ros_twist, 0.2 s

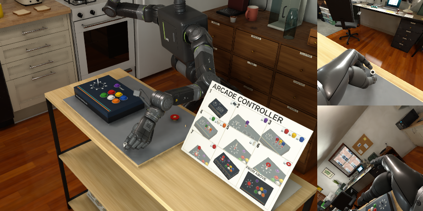R 397 -113 468, 34 94 -3, 93 -33 16, 96, tips 15 -12 123, 21 106 124, 4 106 125, -13 107 122, -28 104 102. L 647 626 37, 57 -31 -77, -48 -88 0, 9, tips 15 -30 125, 16 -66 125, 6 -43 74, -10 -40 66, -21 -39 60. Camera 1039 1645 909, -39 -75 -54, -89 46 0

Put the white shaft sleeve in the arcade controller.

right_twist: {linear: {x: -0.002, y: -0.001, z: 0.001}, angular: {x: 0.00, y: 0.00, z: 0.00}}
right_gripper: {position: 0.096}
right_thumb: {thumb_x: 0.000, thumb_y: 0.000, thumb_z: 0.000}
right_index: {index_x: 0.000, index_y: 0.000, index_z: 0.000}
right_middle: {middle_x: 0.000, middle_y: 0.000, middle_z: 0.000}
right_ring: {ring_x: 0.000, ring_y: 0.000, ring_z: 0.000}
right_little: {little_x: 0.000, little_y: 0.000, little_z: 0.000}
left_twist: {linear: {x: -0.001, y: -0.001, z: 0.001}, angular: {x: 0.00, y: 0.00, z: 0.00}}
left_gripper: {position: 0.003}
left_thumb: {thumb_x: 0.000, thumb_y: -0.015, thumb_z: 0.000}
left_index: {index_x: 0.000, index_y: 0.017, index_z: 0.000}
left_middle: {middle_x: 0.000, middle_y: 0.000, middle_z: 0.000}
left_ring: {ring_x: 0.000, ring_y: 0.000, ring_z: 0.000}
left_little: {little_x: 0.000, little_y: 0.000, little_z: 0.000}
